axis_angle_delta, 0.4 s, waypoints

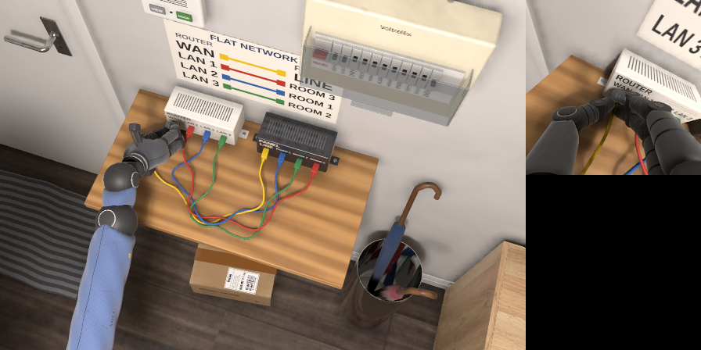R 768 -517 49, 77 -26 -59, -9 -95 30, 0, tips 0 -9 176, 15 6 177, -15 12 179. Base. Camera 34 -766 1432, 40 0 -91, 0 -100 0

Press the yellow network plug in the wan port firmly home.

position: -0.1 0.0 0.0; rotation: 0.58 0.55 -0.60 0.1; gripper: 0.8; thumb: 0.0 -0.8 0.1; index: 0.0 0.9 0.2; middle: 0.0 0.4 -0.1
base: 0.0 0.0 0.0
